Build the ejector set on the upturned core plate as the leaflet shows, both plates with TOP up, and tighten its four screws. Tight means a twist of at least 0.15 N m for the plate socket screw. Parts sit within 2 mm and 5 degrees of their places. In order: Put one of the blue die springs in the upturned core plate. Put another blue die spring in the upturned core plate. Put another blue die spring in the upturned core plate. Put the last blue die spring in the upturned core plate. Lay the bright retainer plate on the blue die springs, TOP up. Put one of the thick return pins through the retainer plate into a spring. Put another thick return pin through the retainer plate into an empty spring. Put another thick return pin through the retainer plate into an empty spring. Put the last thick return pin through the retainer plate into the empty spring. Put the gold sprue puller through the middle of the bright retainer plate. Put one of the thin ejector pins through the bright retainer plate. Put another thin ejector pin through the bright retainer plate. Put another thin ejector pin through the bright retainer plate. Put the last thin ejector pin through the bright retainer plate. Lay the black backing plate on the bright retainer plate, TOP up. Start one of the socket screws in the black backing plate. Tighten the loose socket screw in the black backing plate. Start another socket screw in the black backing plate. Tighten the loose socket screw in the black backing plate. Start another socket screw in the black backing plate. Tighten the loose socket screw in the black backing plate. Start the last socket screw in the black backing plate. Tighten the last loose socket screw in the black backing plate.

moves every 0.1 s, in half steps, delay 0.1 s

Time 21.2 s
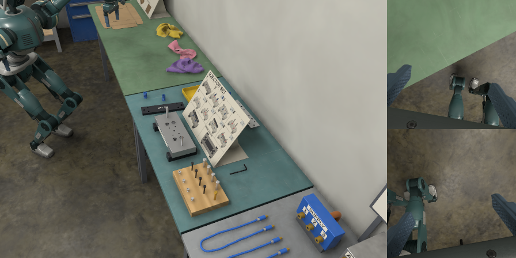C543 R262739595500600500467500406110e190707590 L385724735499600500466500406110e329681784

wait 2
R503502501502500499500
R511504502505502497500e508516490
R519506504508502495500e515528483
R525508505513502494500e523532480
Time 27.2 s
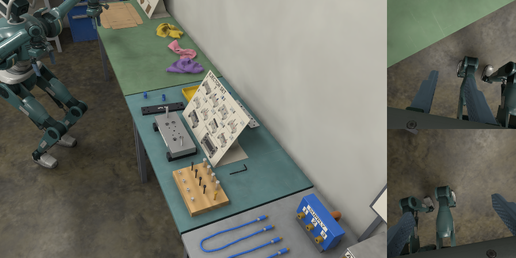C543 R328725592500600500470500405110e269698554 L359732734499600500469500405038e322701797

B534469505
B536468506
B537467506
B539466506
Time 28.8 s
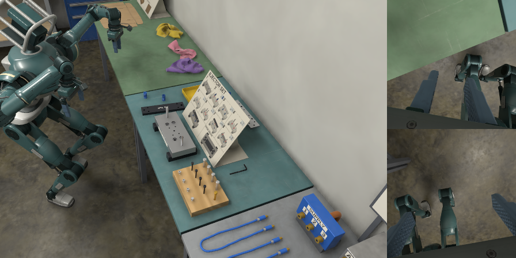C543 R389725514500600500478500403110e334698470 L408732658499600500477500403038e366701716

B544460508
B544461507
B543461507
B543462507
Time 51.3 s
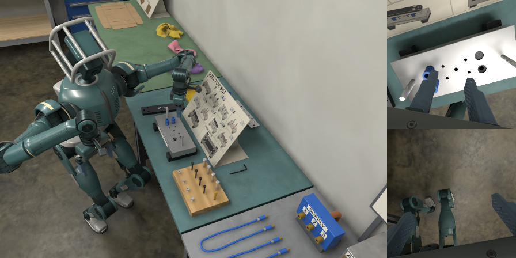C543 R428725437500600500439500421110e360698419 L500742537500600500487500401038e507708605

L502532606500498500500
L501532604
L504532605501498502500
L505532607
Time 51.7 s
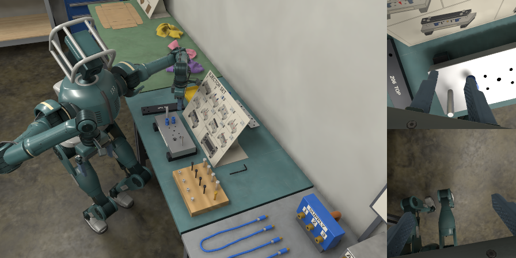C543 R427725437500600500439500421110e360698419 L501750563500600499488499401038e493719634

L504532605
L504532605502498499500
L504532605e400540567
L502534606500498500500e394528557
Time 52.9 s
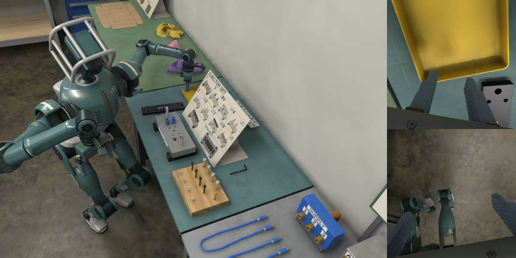C543 R427725437500600500439500421110e360698419 L511768625499600499498499400038e444723660

L577506519502464499500
L588502507500462500500
L596498497500462500500
L600496492502462499500
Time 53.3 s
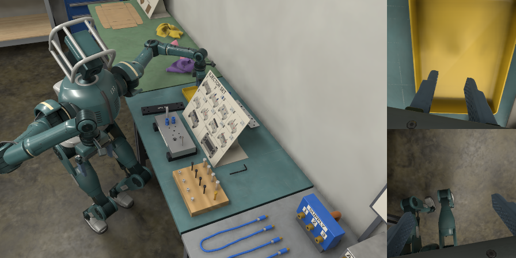C543 R427725437500600500439500421110e360698419 L528769630499600499524500403038e457722657

L602496489502462499500
L604494487499462498500
L604494487500462500500
L604494487502462499500
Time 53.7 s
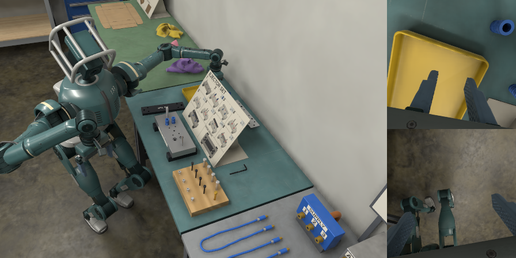C543 R427725437500600500439500421110e360698419 L553768628499600499554500416038e481723645

L601496487502464499500
L585496488501470497500
L567496490501476497500
L539496494501486497500
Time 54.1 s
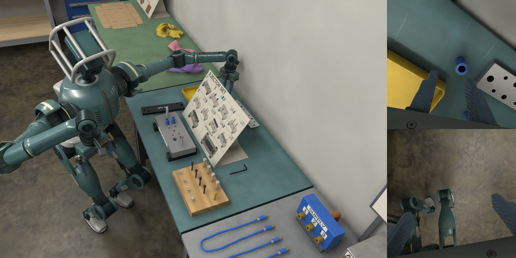C543 R428725437500600500439500421110e360698419 L570768627499600499570500429038e495724632

hold
hold
L501498497500500500500
hold
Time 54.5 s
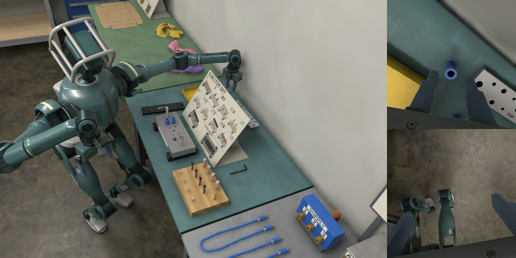C543 R427725437500600500439500421110e360698419 L573768626500600500573500432038e499724627

hold
L499514498
L497530499502500499500
L498534501
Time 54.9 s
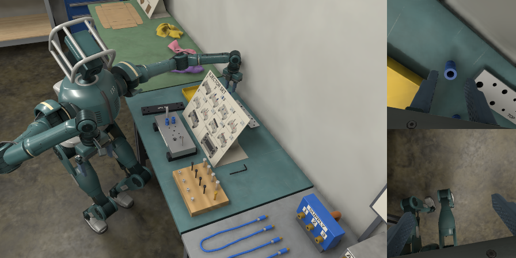C543 R427725437500600500439500421110e360698419 L573770626500600500573500432038e499724627

L499528503
L500526500
L500526500e498500504
Le498496504
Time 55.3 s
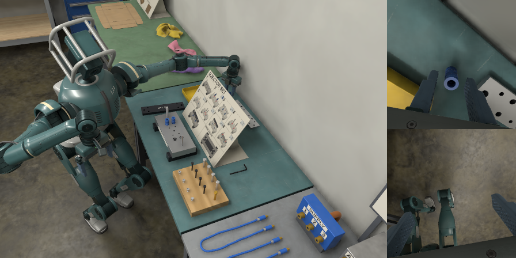C543 R428725437500600500439500421110e360698419 L573777626500600501573500432038e498726628

L500504500
hold
L500500500500500500462
hold
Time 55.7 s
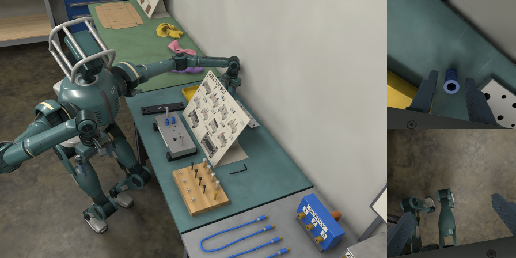C543 R428725437500600500439500421110e360698419 L573778626500600500573500432038e498725628

hold
hold
hold
hold
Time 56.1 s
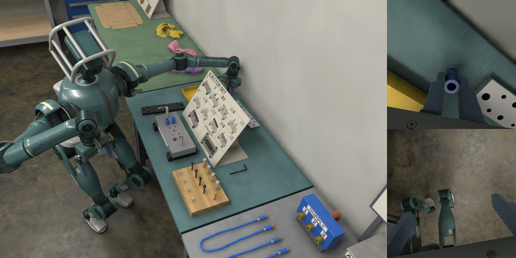C543 R428725437500600500439500421110e360698419 L573778626500600500573500432018e498725628

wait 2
L500472500
L497444499
L483428499
L466426503500502500500
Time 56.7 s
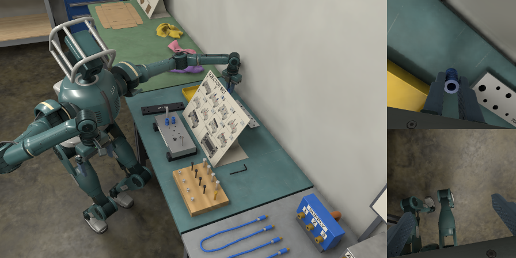C543 R428725437500600500439500421110e360698419 L571768626500600501573500432018e497723629

L441436505500510500500
L417450504498520501500
L401464505499524503500
L395478506499522503500
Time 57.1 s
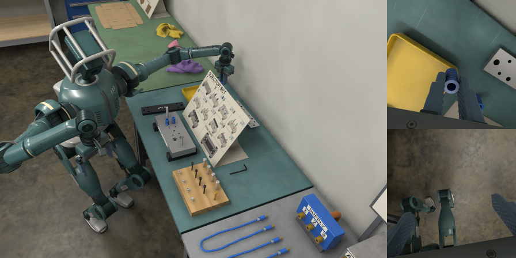C543 R428725437500600500439500421110e360698419 L557757627501600501566500425018e488723639

L393484505498522501500e421508558
L392484503498522501500e418508551
Re500498500 L394486495499524503500e417494542
L395486482498524504500e417476534
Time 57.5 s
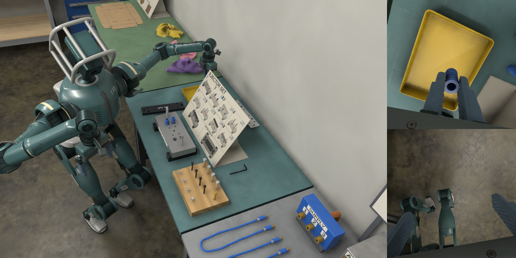C543 R428725437500600500439500421110e360698419 L534753628501600501553500415018e470724652

L402488463499522503500e428466525
L413490442498520501500e445460514
L433496422498512501500e469450503
L451500406e503458493
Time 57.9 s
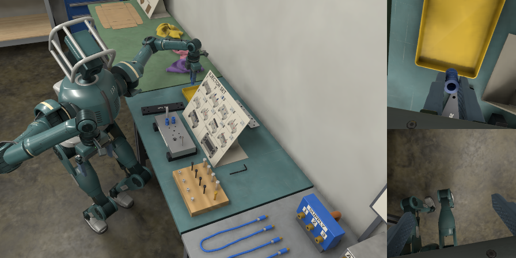C543 R427725437500600500439500421110e360698419 L513750616501600501539501408018e453714657

L469504394
L484508391
L490510392
L490508389
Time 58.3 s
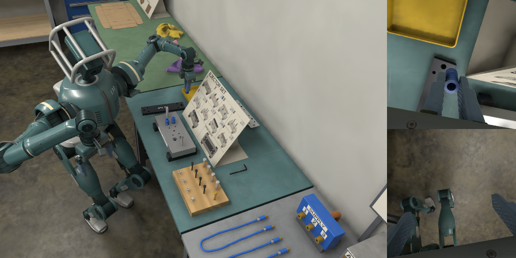C543 R428725437500600500439500421110e360698419 L509751596501600501538501408018e462713655

L492508388
L492508393
L492508393498502501500
L491508391e594542403
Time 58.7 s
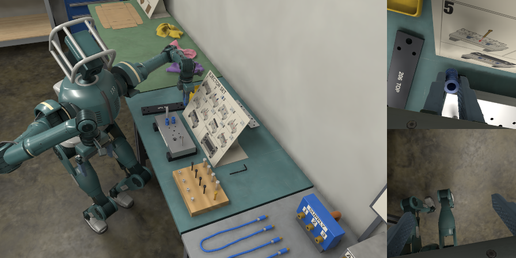C543 R428725437500600500439500421110e360698419 L507753572501600501538500408018e484722642

L491508391
L492506393e567516397
L492508393e553496399
L492506393e543478408
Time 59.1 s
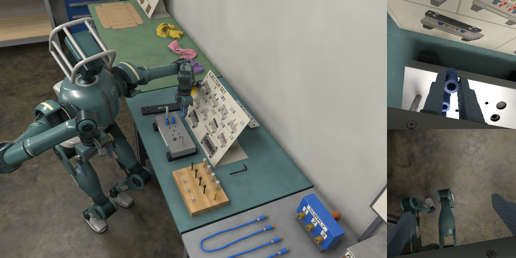C543 R428725437500600500439500421110e360698419 L505755546500600501538501407018e505728615

L492506393e535466411
Re500500500 L493508397e524462413
L494506411e517474423
L496504431e509486437
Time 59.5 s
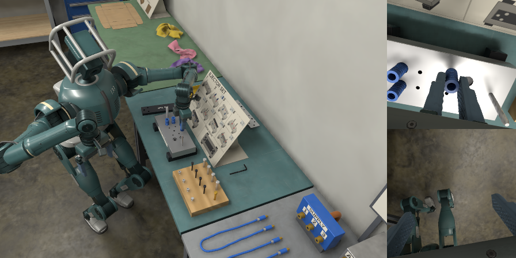C543 R427725437500600500439500421110e360698419 L504756524500600501538501407018e511722595

L498504461e504496466
hold
L500500500
hold
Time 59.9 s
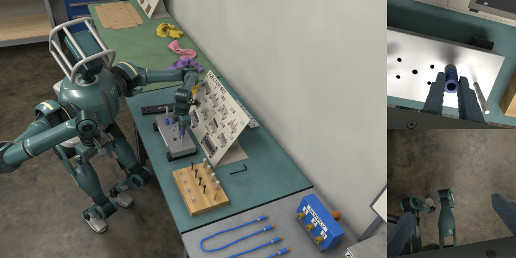C543 R428725437500600500439500421110e360698419 L504757519500600500538500407018e512721591

hold
L501508502
L500516504
L499516503
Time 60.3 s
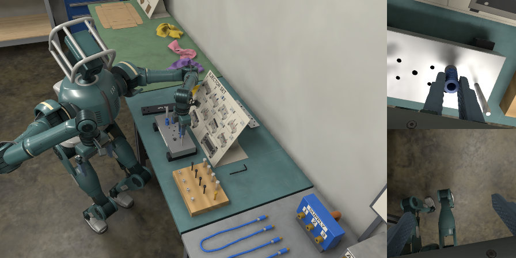C543 R428725437500600500439500421110e360698419 L504759519500600500538500407018e512722591

L501510502
L500510500
L500508500
L500506500
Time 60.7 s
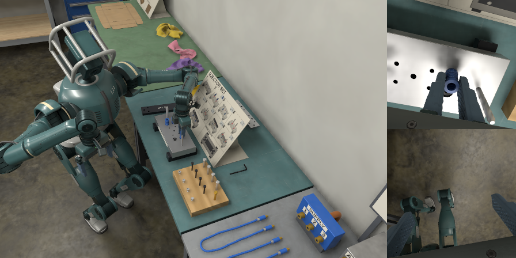C543 R428725437500600500439500421110e360698419 L504761519500600500538500407018e512723592

hold
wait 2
L500502500
L500504500
L500504500
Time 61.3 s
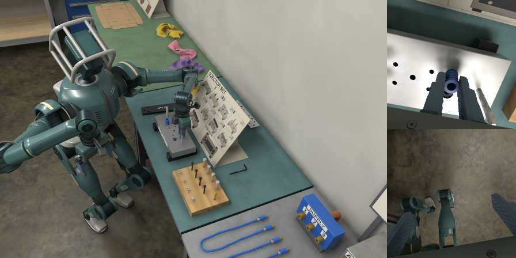C543 R428725437500600500439500421110e360698419 L504761519500600500538500407018e512723592

hold
hold
L500502500
L500500500501500502511
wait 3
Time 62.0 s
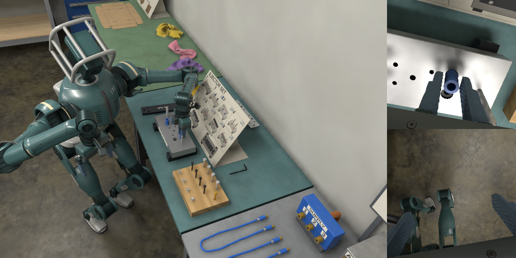C543 R428725437500600500439500421110e360698419 L504762519499600500538501407029e512723592

L500494500
L500470500
L500444500e498456497
L500424500e494432499
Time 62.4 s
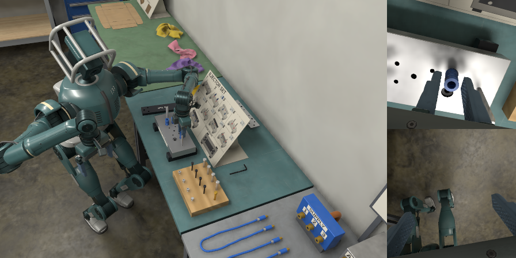C543 R428725437500600500439500421110e360698419 L504759519500600500538500407029e512722591

L500412500e490424499
L500408500e484418498
L500408500e482424498
L500412500e476424496
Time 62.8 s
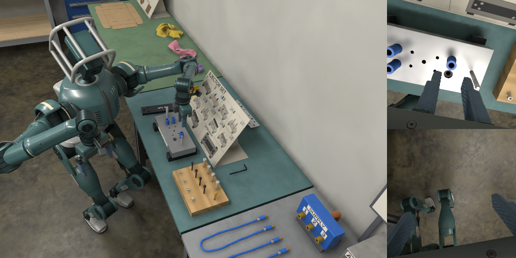C543 R428725437500600500439500421110e360698419 L504738519500600500538500407029e509702591

L500410500e470422498
L501408502e464420500
L505414508500498500509e464430504
L521430529498490501500e469450522
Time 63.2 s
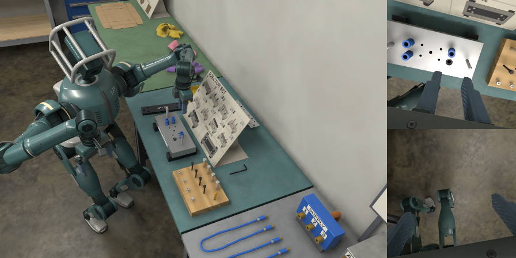C543 R427725437500600500439500421110e360698419 L504721519499600500538501407029e503689590

L537452553497480507500e478476543
L552474573495474510500e490504559
L559494583494470509500e494516568
L564502587494468509500e490520569
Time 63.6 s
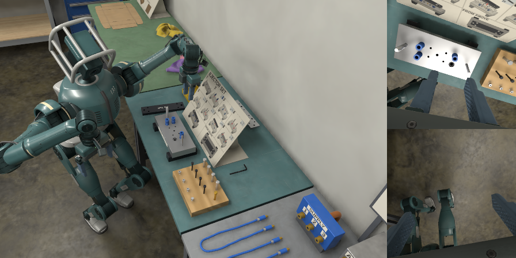C543 R427725437500600500439500421110e360698419 L511709530495600498549500413038e499683599

L565502589494468509500e491524560
L564502587494468509500e494530554
L563502586493468507500e496528545
L564502587493468507500
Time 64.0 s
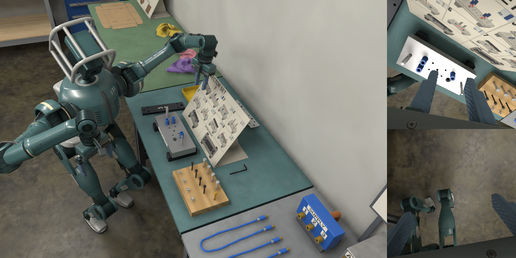C543 R428725437500600500439500421110e360698419 L525710549489599490569500427038e497688612

L564502587493470507500e493520533
L565504586493470507500e489508526
L565502586492468505500e489502519
L565500586491468504500e492500513
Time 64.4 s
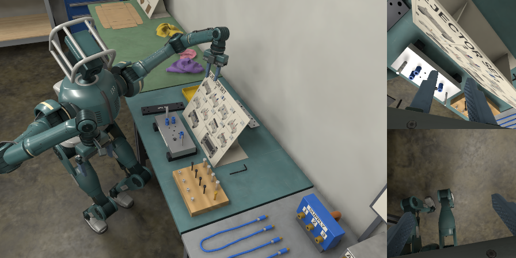C543 R428725437500600500439500421110e360698419 L541710570487597480586501448038e495693621

L566502583491468504500e497496502
L566506583491468504500e501498494
L561516575491470501500
L546544556494478502500
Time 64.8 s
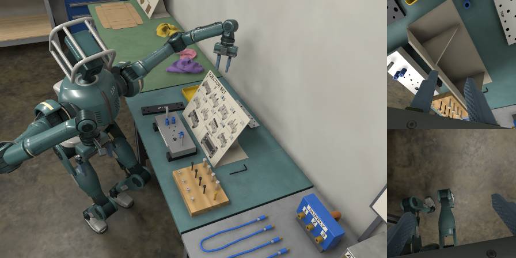C543 R428725437500600500439500421110e360698419 L553711587489595470595501468038e494693621

L529568534497490499500
L514582515
L503588505502498499500
L500592500
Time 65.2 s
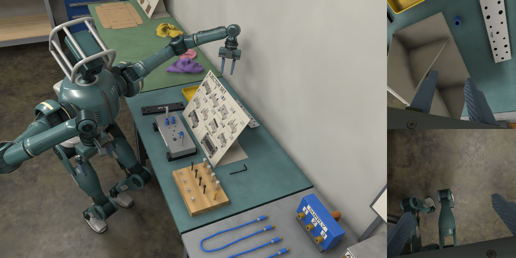C543 R428725437500600500439500421110e360698419 L560724595492594466597501477038e495700625

L501590497500500500500
L500588500
L500590500
L500590500
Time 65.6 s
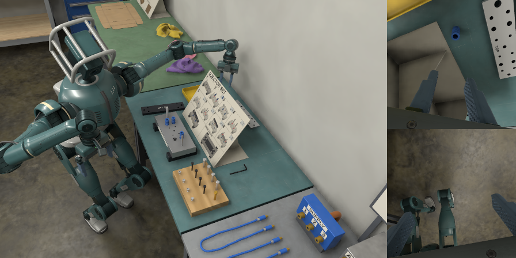C543 R428725437500600500439500421110e360698419 L560744595492594467598501478038e493710632

L500586500
L500578500
L500564500
L500536500
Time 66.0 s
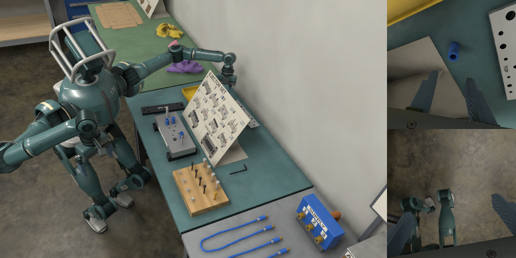C543 R428725437500600500439500421110e360698419 L559763596492594467598501478038e492717635

hold
L500500500
hold
L500502500
L498516501
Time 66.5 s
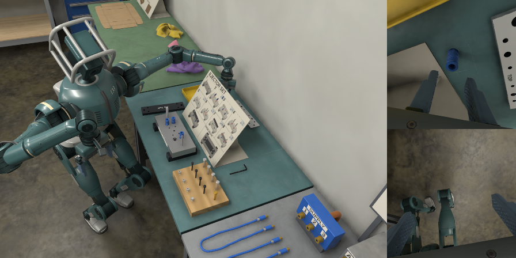C543 R428725437500600500439500421110e360698419 L559768595492594467598501478038e492718635

L496530500
L497532499
L498528501
L500526500
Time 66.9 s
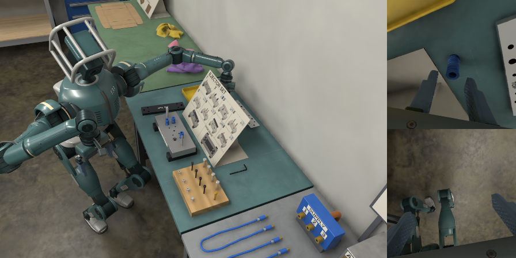C543 R428725437500600500439500421110e360698419 L559773596492594467598501478038e492720635

L500526500
L500516500
hold
hold
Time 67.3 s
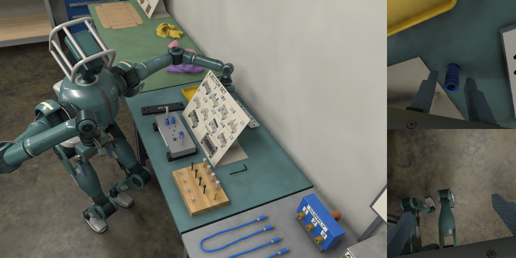C543 R428725437500600500439500421110e360698419 L559778596492594467598501478038e492720635

L500500500499500498462
hold
hold
hold
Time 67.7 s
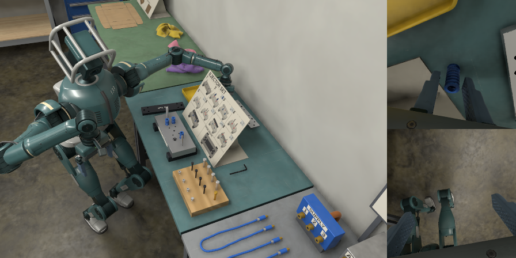C543 R428725437500600500439500421110e360698419 L559778596492594466598500478023e491720636

hold
hold
hold
hold
L500470500
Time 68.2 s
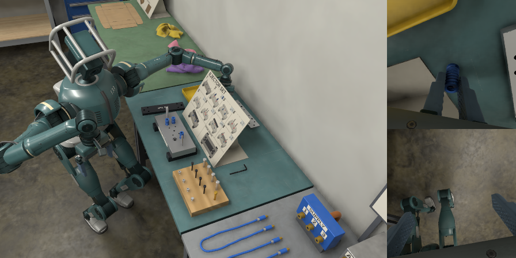C543 R428725437500600500439500421110e360698419 L559778596492594466598500478018e491720636

L500438500
L500420500
L500414500
L500410500501500502500
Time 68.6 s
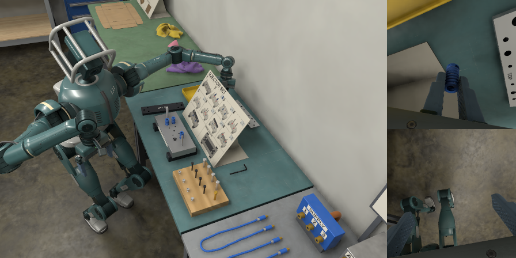C543 R427725437500600500439500421110e360698419 L559764596493594466598500478018e491719636

L499410498
L501410497
L500410500
L500410500
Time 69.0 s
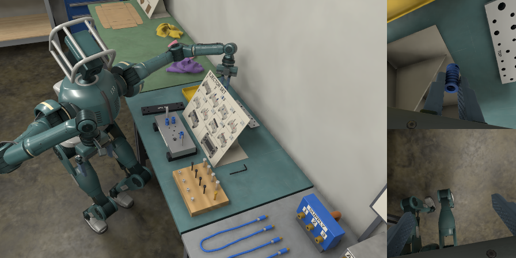C543 R428725437500600500439500421110e360698419 L559744596492594467598500478018e493714633

L499412498
L496410493e509450470
L492412488
L484414479
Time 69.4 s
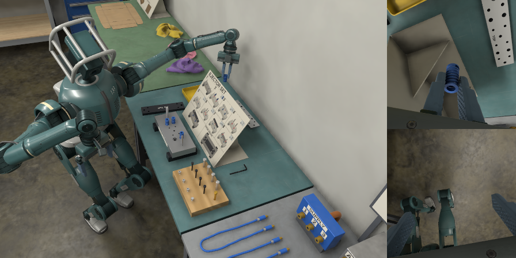C543 R428725437500600500439500421110e360698419 L558725595492594467598501478018e495705627

L474424467500502500500e492450481
L461436451500516500500e484442486
L449444436500528500500e481444486
L439462425500534500500e486466490
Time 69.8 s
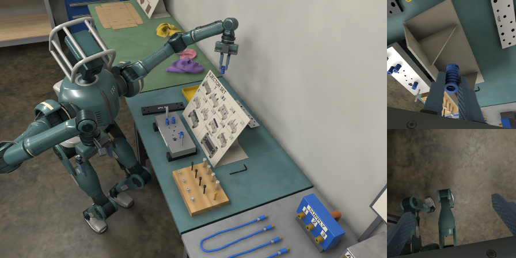C543 R427725437500600500439500421110e360698419 L550708584489594468595500467018e493691622

L433478419498534501500e494486494
L430490414499532503500e504502495
L429496413498530501500
L429500413498530501500
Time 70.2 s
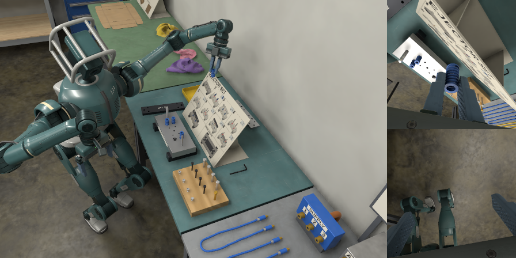C543 R428725437500600500439500421110e360698419 L537704568482594471585501448018e493689621

L429498413498530501500
L432498413498530501500e504478469
L432498413500530500500e502474463
L432498413500530500500e505474456
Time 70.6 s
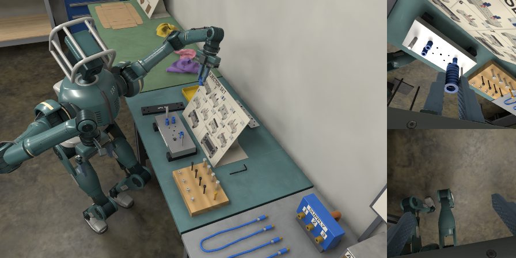C543 R428725437500600500439500421110e360698419 L520704547475594477569501428018e494685614

L432500413498530501500e506476453
L431506416498532501500e507478448
L432516418498532501500e507482445
L439532425498532501500e510490449
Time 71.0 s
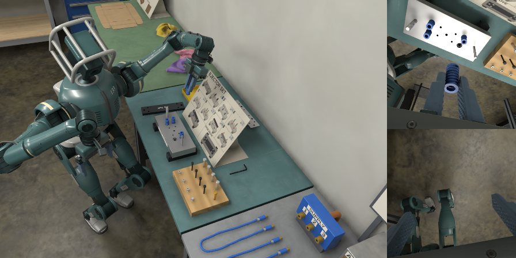C543 R427725437500600500439500421110e360698419 L505706528470594483550501414018e495680603

L449548436498528501500e512498456
L461566451498518501500e513508472
L474576464
L485584477
